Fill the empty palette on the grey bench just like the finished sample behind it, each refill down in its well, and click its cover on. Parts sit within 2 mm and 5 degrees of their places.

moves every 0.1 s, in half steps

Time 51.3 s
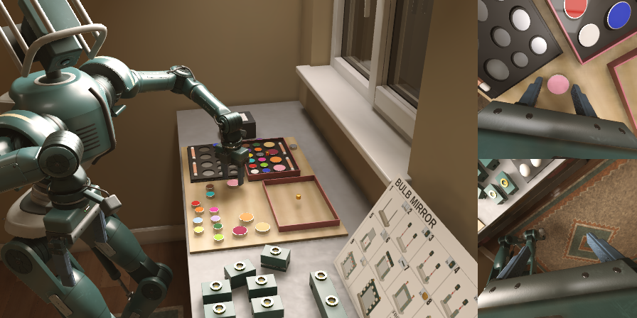C528 R424643422501600500479500402110e352608416 L485714605500600500579500439057e439641662

L501510498500500500484
L500504500
L499502502
hold
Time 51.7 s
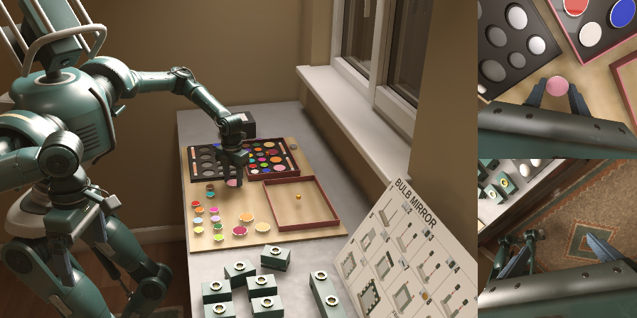C528 R424643422501600500479500402110e352608416 L485715605500600500579500439043e439642662

L500502500
L500502500
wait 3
L500490500
L500478500
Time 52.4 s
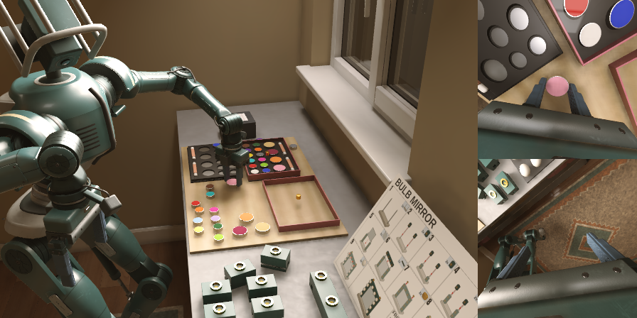C528 R424643422500600500479500402110e352608416 L485714605500600500579500439043e439641662

L500472500
L498472503
L491472525
L479472551
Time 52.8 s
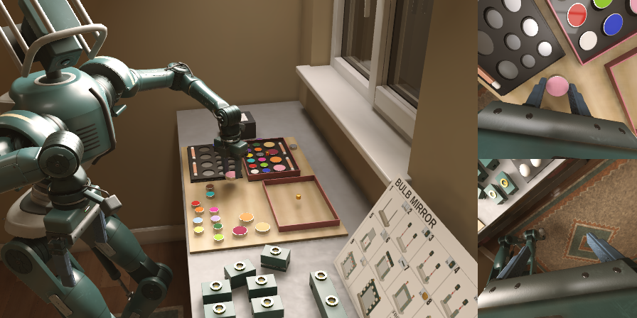C528 R424643422500600500479500402110e352608416 L484708608500600500579500439043e437639664

L466480573
L458490592
L454496599
L454498602
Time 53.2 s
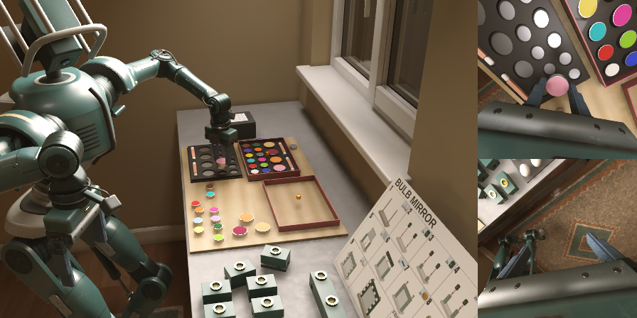C528 R424643422500600500479500402110e352608416 L476705627500600500579500439043e421629674

L454500599
L453500601
L454500602
L457500598e432462508
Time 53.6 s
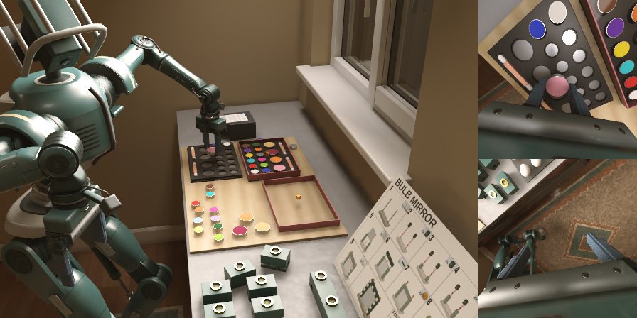C528 R424643422501600500479500402110e352608416 L465705652500600500579500439043e405618679

L458500592
L464500579
L470502567
L477502549
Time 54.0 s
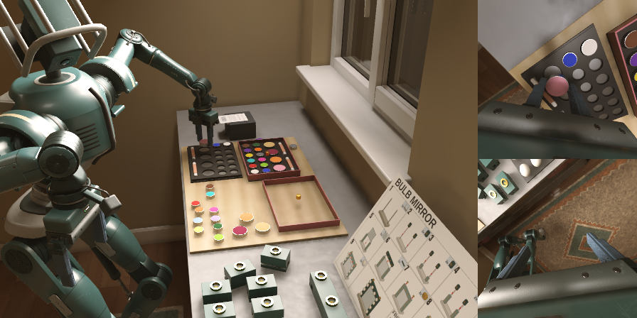C528 R424643422501600500479500402110e352609416 L458705667501600500579499439043e394612679

L487508527
L497514508
L502512501
L500508500
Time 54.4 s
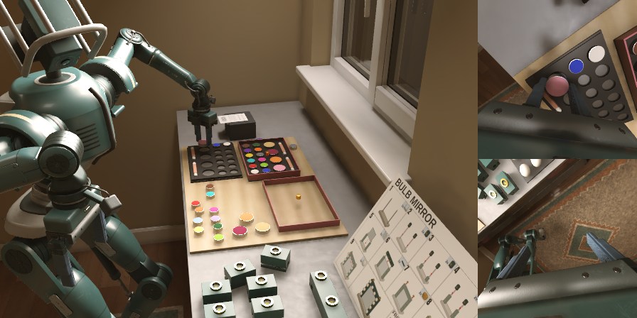C528 R424643422501600500479500402110e352609416 L456708671500600500579500439043e394611679

hold
hold
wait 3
L501506498
L502514497
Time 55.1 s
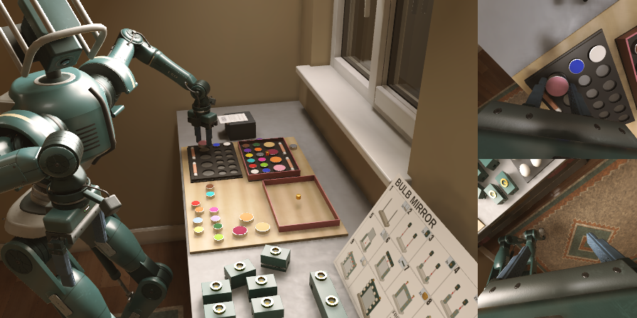C528 R424643422501600500479500402110e352608416 L456708670500600500579500439043e394612679

L501516498
L500512500
L500510500
L500510500
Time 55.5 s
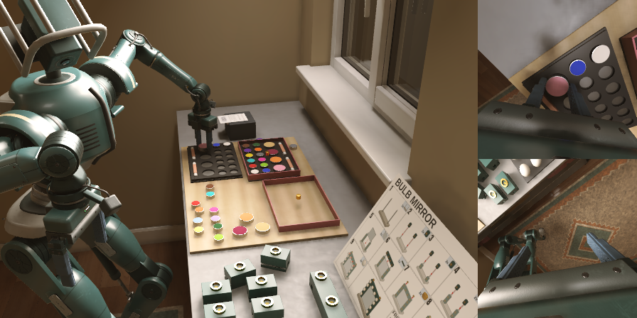C528 R424643422501600500479500402110e352608416 L457712670500600500579500439043e396613679

L500508500
L500506500
hold
hold
hold
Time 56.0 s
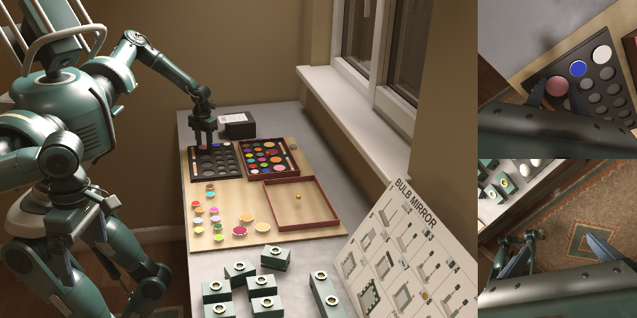C528 R424643422501600500479500402110e352608416 L457713670500600500579500439043e397613679

L500498500499500502509
hold
L500498500500500500500
L500496500
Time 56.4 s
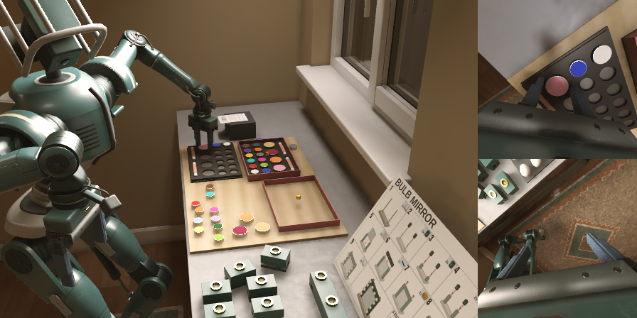C528 R424643422501600500479500402110e352608416 L457713670500600500579500439052e397613679

L500484500
L501472496500500500490
L500470474500496500500
L500476445500492500500
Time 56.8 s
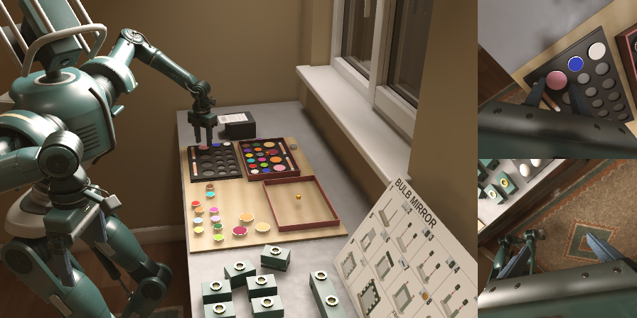C528 R424643422501600500479500402110e352608416 L457708669500600500579500439045e395611679

L499484418500490500500
L499492401500488500500
L499496394500488500500
L501498390500488500500
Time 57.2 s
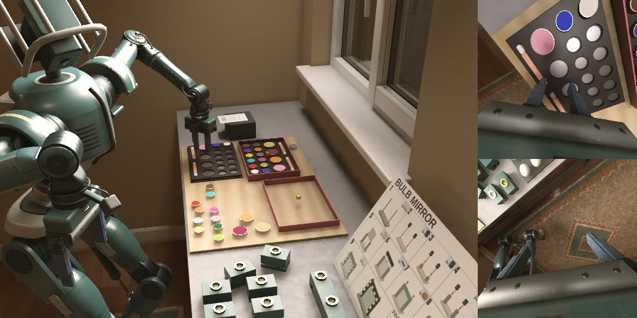C528 R424643422501600500479500402110e352608416 L456705647500600500585500447042e399614679

L500500392500488500500
L501502390500488500500
L501502393500486500500
L500500392500486500500
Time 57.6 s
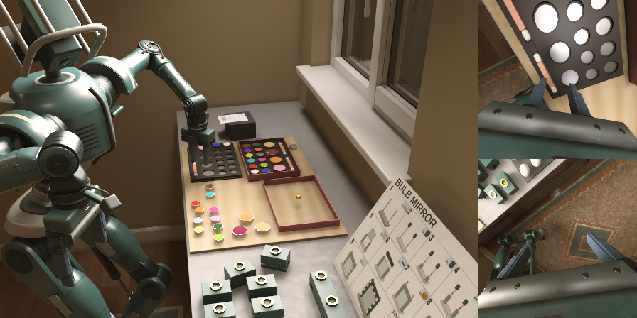C528 R424643422500600500479500402110e352608416 L456705623500600500589500455042e412624678

L500500392498488499500
L501500390498488499500e587558459
L500500392500486500500
L501500393501486498500
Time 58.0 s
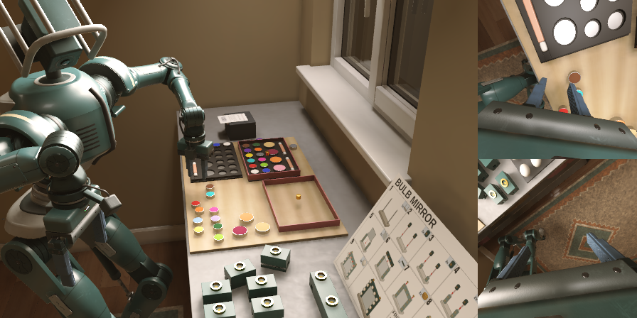C528 R424643422501600500479500402110e352609416 L456705602500600500593500462042e432637668

L500500402500488500500
L501500412500488500500
L500500428498490499500
L500502445498492499500
